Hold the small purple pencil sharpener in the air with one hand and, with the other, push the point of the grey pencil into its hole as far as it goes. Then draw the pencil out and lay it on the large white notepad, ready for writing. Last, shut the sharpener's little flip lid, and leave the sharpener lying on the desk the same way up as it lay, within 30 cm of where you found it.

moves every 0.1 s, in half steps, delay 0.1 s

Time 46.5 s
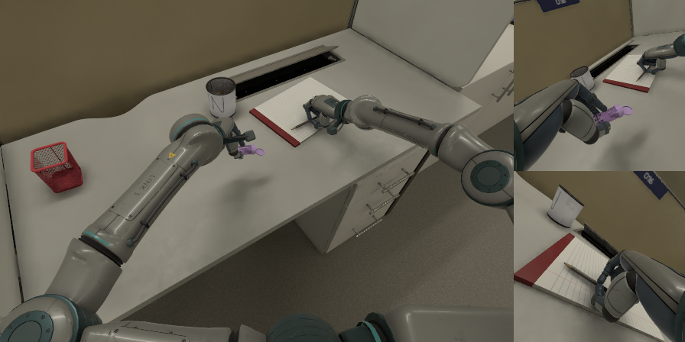C551 R544662428479595523448469580000t517539603i520553603m507533573r492529566l483531559e601599324 L491636375534593515514510402017t515471622i524439623m506440623r492472564l483469556e443598264

R502506495487500494500
R501506496492500496500e476558485
hold
hold
R500500500
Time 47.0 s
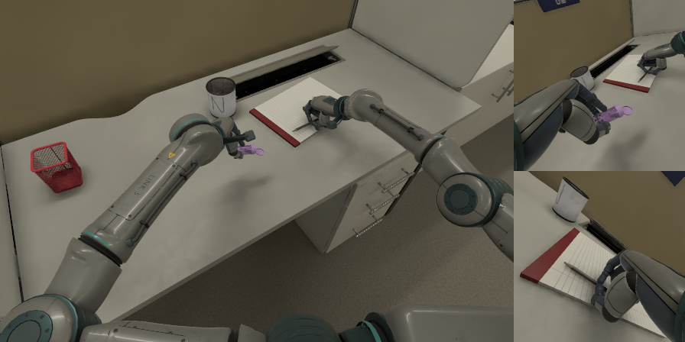C551 R544663427483597516446478581000t517539603i520553603m507533573r492529566l483531559e596609321 L491636375534593515514510402017t515471622i524439623m506440623r492472564l483469556e443598264

Li497512497
hold
hold
hold
Rt500501498i500498499r500500499
R500498500t501500500i500499500r500500501l500500501e506486506
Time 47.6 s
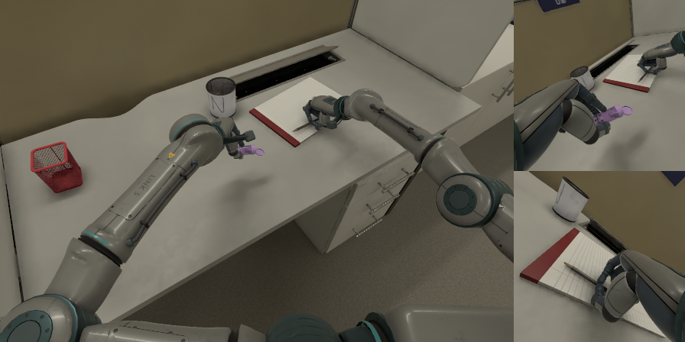C551 R544663427483597516446478581000t517539603i520553603m507533573r492529566l483531559e596609321 L491636375534593515514510402017t515471622i523439623m506440623r492472564l483469556e443598264

R500496500t500498500i500502501r499500500l499500500e507480508
R500492500t500496500i500504501r500500499l500500499e505474509
R500484500503502503500t499490500i499513502m500500504r500500502l500500502
R501472497507502508500t498483501i497522501m500502508r500501507l501499506
R488458485512506515500t498489501i497517501m500503509l501500505
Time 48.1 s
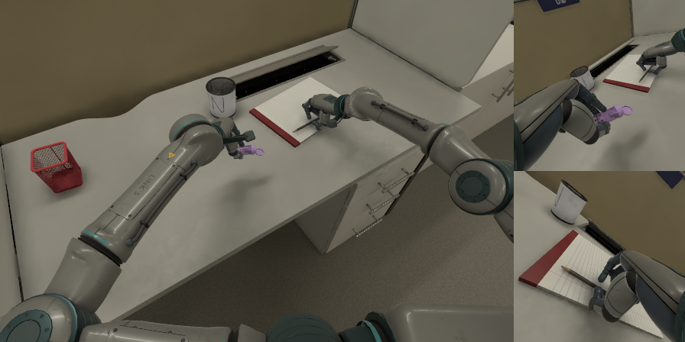C551 R544660427480596518448474581006t517529604i519566605m507533577r492529569l482531561e600596324 L491636375534593515514510402017t515471622i523439623m506440623r492472564l483469556e443598264

R469452471513510521500t500492501m499503508r500502505l501500506
R448452452514514523500m499502506r500501503l501500505
R434462436513518521500r500501503l500500504
R428472421511520520500r499501503
R429484410508522516500m500500502l500501502
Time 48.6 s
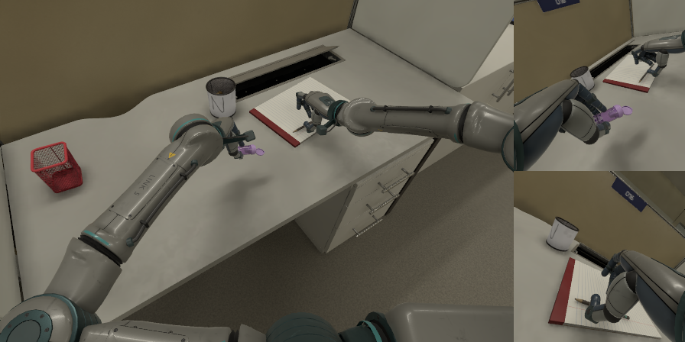C551 R532649416468589533464457583020t517521605i517576606m506536585r492531576l483530567e606577322 L491636375534593515514510402017t515471622i523439623m506440623r492472564l483469556e443598264

R434492406506522513500r500500502l500501502e462460475
R435500404505520509500e476482485
R439504409501518504500l500501502e479500495
R446504421500516500500l500501502e478508497
R462506443499512498500e483512500
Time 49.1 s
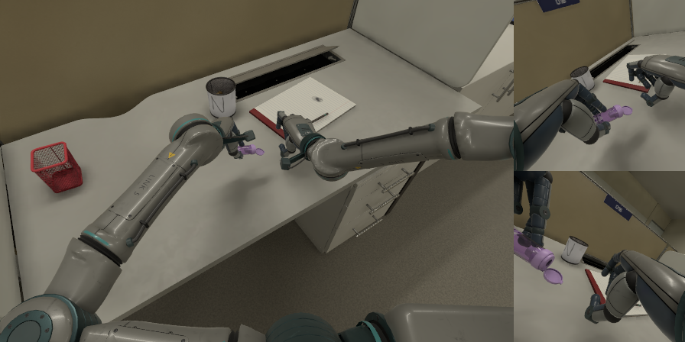C551 R514647389468584544485450585020t517521605i517576606m506536587r492531578l482532570e597569317 L491636375534593515514510402017t515471622i523439623m506440623r492472564l483469556e443598264

R483504474e492508501
Re498502501
hold
hold
hold
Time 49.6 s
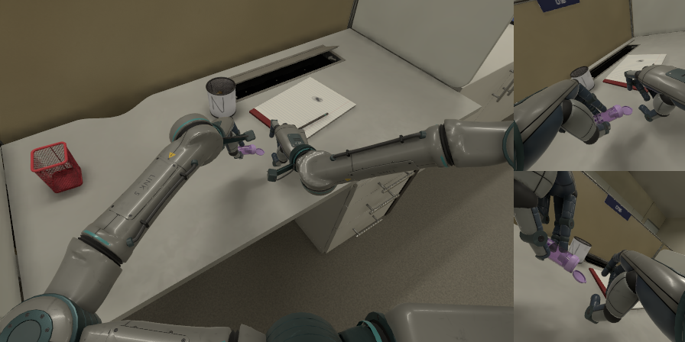C551 R512647386470584544487450586020t517521605i517576606m506536587r492531578l482532570e596570317 L491636375534593515514510402017t515471622i523439623m506440623r492472564l483469556e443598264

R487496498e501510504
R475494494e500518506
R468492492e496524508
R465490491e494524506
R475486494e497514503
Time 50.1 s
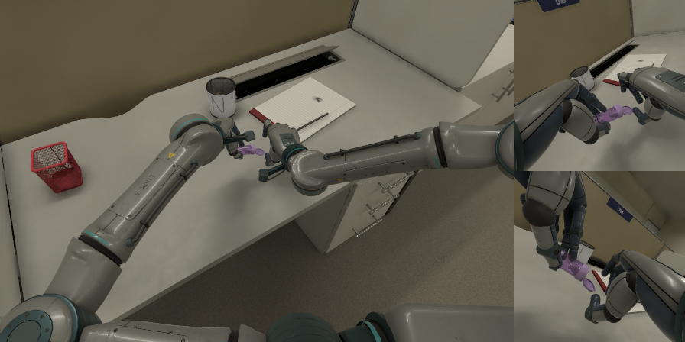C551 R505645384470584544487450586020t517521605i517576606m506536587r492531578l482532570e596575319 L491636375534593515514510402017t515471622i523439623m506440623r492472564l483469556e443598264

R489482498e505504502
R497480499e512502504
R500482500e512500504 Lt501472488
R498484501
R496486499
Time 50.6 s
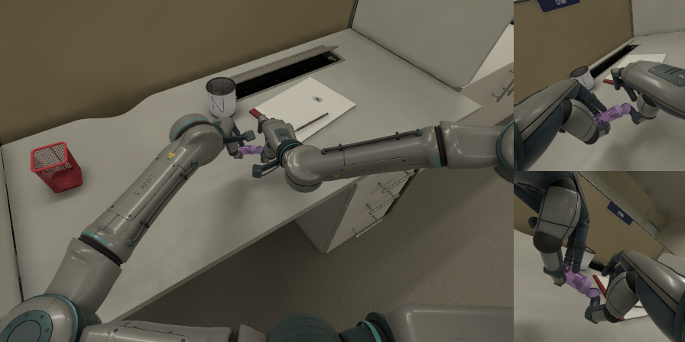C551 R504641384470584544487450586020t517521605i517576606m506536587r492531578l482532570e597575319 L491636375534593515514510402017t515471622i523439623m506440623r492472564l483469556e443598264

R495490498
R497496499
hold
hold
R498500501
R494498500
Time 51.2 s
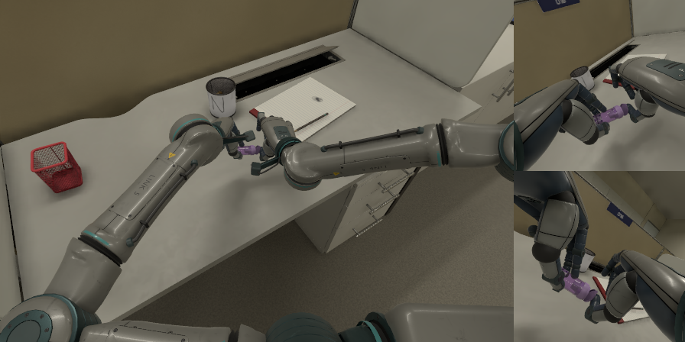C551 R503639384469584544487450586020t517521605i517576606m506536587r492531578l482532570e597574319 L491636375534593515514510402017t514471622i523439622m506440623r492472564l483469556e443598264

R491496499
R493496498
R494498500
R494498500
R493500498 Lt504472488i499511497m500516492
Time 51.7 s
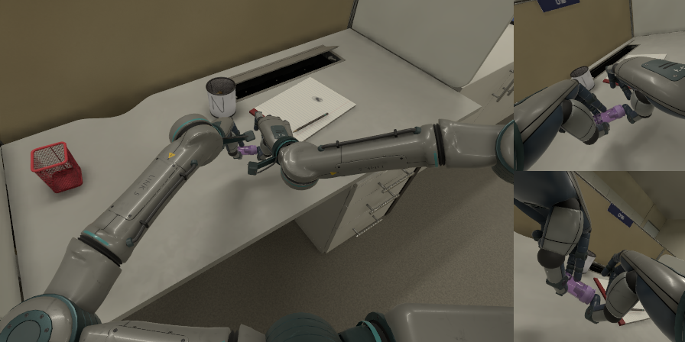C551 R501638384470584544487450586020t516521605i517576606m506536587r492531578l482532570e596574319 L491636375534593515514510402017t513471622i523439622m506440623r492472564l483469556e443598264

R500500500 L500500500
hold
Rt502500500
hold
Rt502500500
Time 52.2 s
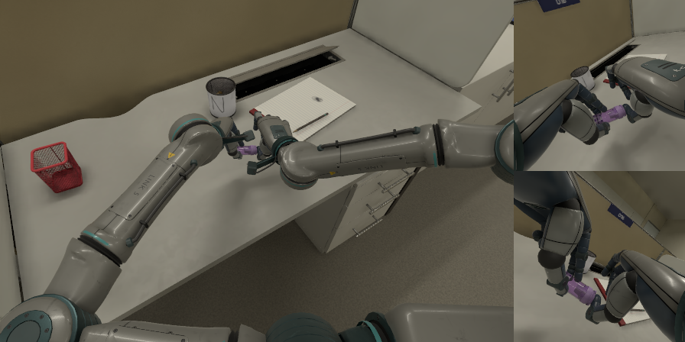C551 R501638384469584544486450586020t516521605i517576606m506536587r492531578l482532570e596574319 L491636375534593515515510402017t514471622i524440622m508440623r492472564l483469556e443598264

hold
Rt503499500 Lt505471487i498510497m497515492
R509500501 L497500499
R525502504 L493500498
R549502508 L478506499
R571500509t499500500 L462516500501502497500
R587492506t498500500 L442534505502506493500
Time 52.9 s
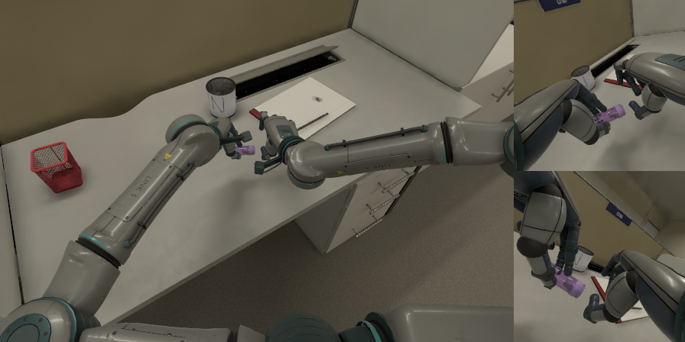C551 R506639384469584544486450586021t518520605i517576606m506536587r492531578l482532570e600573320 L489636375534593515514510402017t515471622i523439623m505440623r492472564l483469556e443598262

R594482497 L425552509501508491500
R596474490e592464492 L427558510501506491500
R597470488 L444556509502504493500
R582476491 L468550505501504496500
R557484493 L485546501
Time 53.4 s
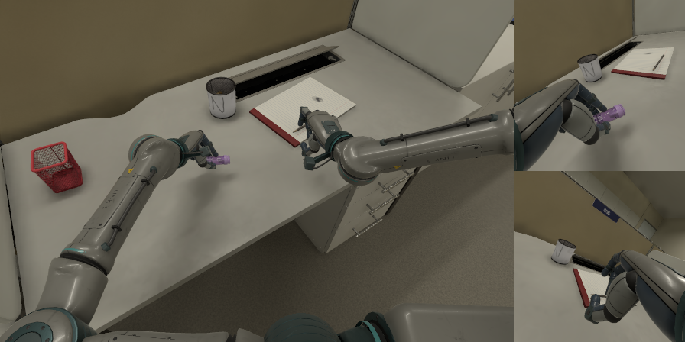C551 R531634384469584545487450585021t517520605i517576606m506536587r492531578l482532570e623564318 L473649377542590514510511401017t515471622i523439623m505440623r492472564l483469556e443601260

R528492497 L496538499
R510496499 L498526501
L500516500
hold
hold
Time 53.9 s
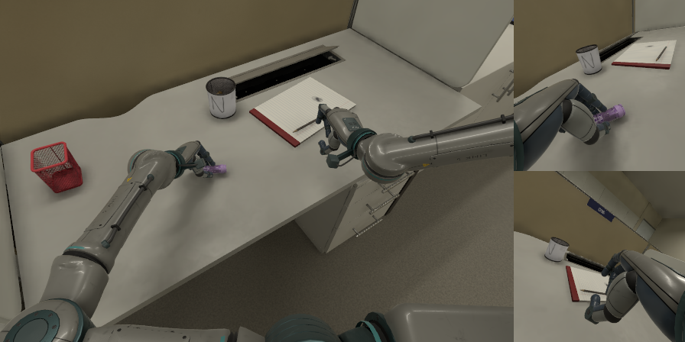C551 R539631383469584544486450586021t517520605i517576606m506536587r492531578l482532570e630561316 L471657377543589514509511401017t515471622i523439623m505440623r492472564l483469556e443600262

hold
hold
L500504500
L500510500
L499512503
L499512503
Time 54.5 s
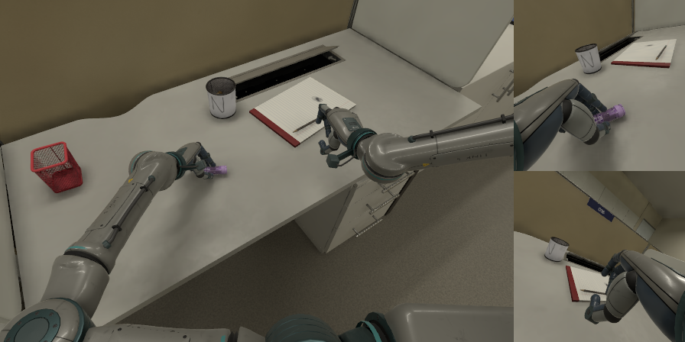C551 R539631383469584544487450586021t517520605i517576606m506536587r492531578l482532570e630561316 L471658377543589514509511401017t515471622i523439623m505440623r492472564l483469556e443600262

L500514500
L500500500
hold
L500500500
Lt502472488i498512497
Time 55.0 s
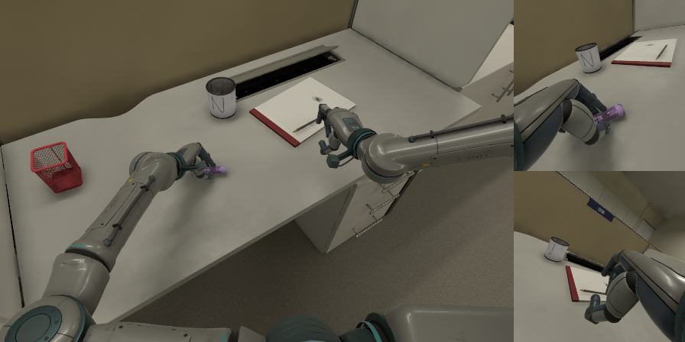C551 R539631383469584544487450586021t517520605i517576606m506536587r492531578l482532570e630561316 L471659377543589514509511401017t515471622i523439623m505440623r492472564l483469556e443600263

hold
hold
L500502500t502478492i499509498m500512495
Lt501492498i500503499m500504498r500500499
Lt500501500i500499500m500499500r500500499
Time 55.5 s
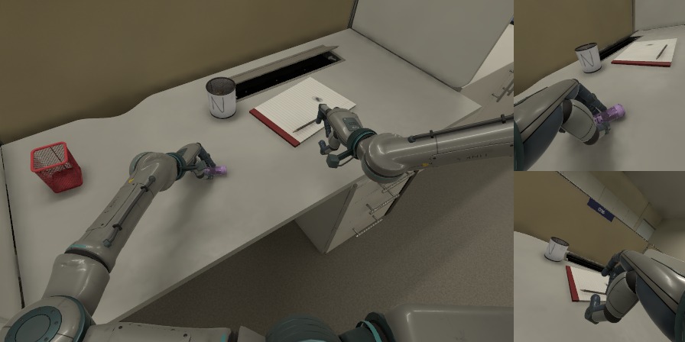C551 R539631383469584544487450586021t517520605i517576606m506536587r492531578l482532570e630561316 L471659377543589514509511401017t515471622i523439623m505440623r492472564l483469556e443600263

Lt500503500i500497501m500497500r499500500
Lt500504499i500495500m500495499r499500500
Lt500509499i500484500m500487499r500499505l500501505
Lt500509500i500488500m500489500r500499505l500500508
Lt500506500i500494499m501493500r500498511l500500508
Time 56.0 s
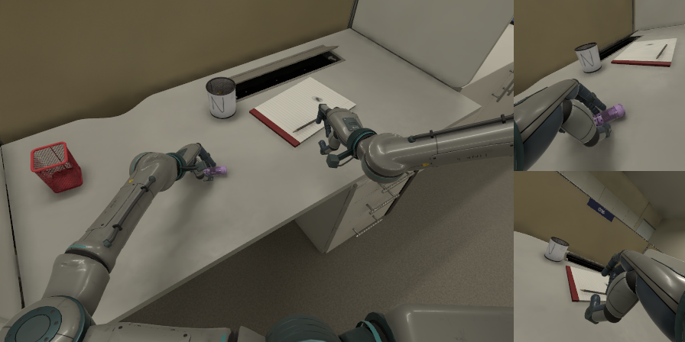C551 R539631383469584544487450586021t517520605i517576606m506536587r492531578l482532570e630561316 L471659377543589514509511401029t515476621i524432624m506433622r492472565l483470557e443600263

Li500501499l500498508
Lr499498506
L500498500t500501501r499499503l500498505
L497488499
L495476498t500498501r500500501
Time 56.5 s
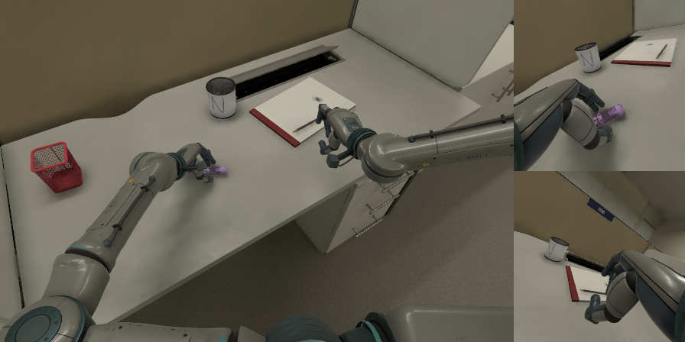C551 R539631383469584544487450586021t517520605i517576606m506536587r492531578l482532570e630561316 L471659377543589513509511401040t515482621i524426623m506426623r491469577l482468568e443600263

L494462494504498499500t500497500l500500502
L492448488506498500500t500497500
L489436474511494501500
L487428462517490500500
L488434460520490502500
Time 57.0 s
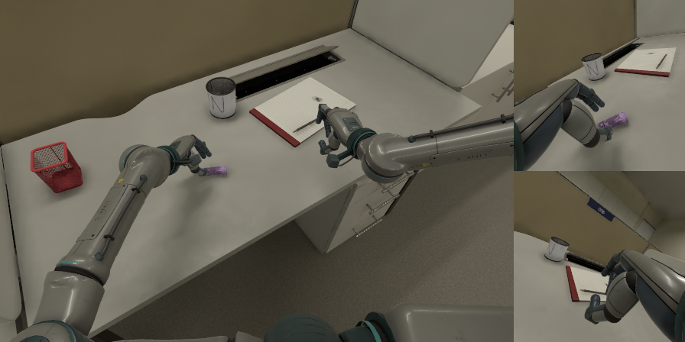C551 R539631383469584544486450586021t517520605i517576606m506536587r492531578l482532570e630561316 L469648374542589519511515402038t515479622i524426623m506426622r491469578l482468570e443604255

L490446465515494501500
L496470482508496499500
L498490494
hold
hold
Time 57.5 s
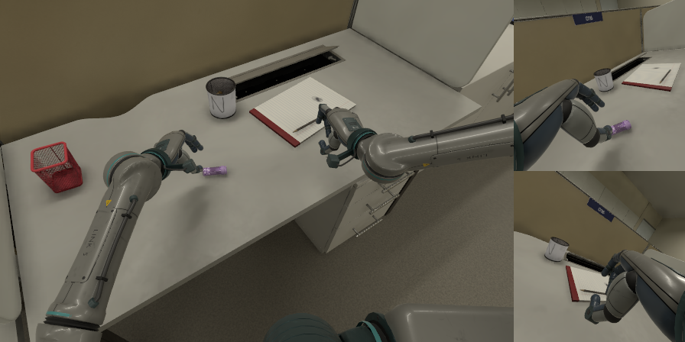C551 R539631383469584544487450586021t517520605i517576606m506536587r492531578l482532570e630561316 L467636368540586532517527405038t515479622i524426623m506426622r491469578l482468570e445611243

hold
hold
hold
hold
hold
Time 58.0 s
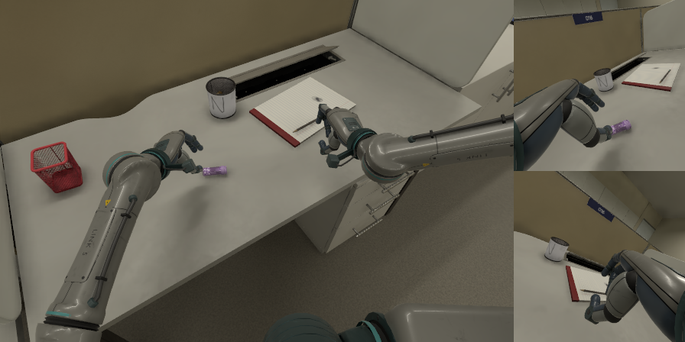C551 R539631383469584544487450586021t517520605i517576606m506536587r492531578l482532570e630561316 L467636368540586531517527405038t515479622i524426623m506426622r491469578l482468570e445611243

hold
hold
hold
hold
hold
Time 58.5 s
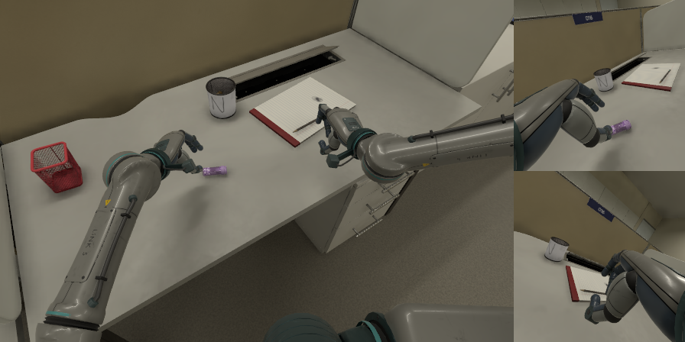C551 R539631383469584544487450586021t517520605i517576606m506536587r492531578l482532570e630561316 L467636368540586531517527405038t515479622i524426623m506426622r491469578l482468570e445611243

done
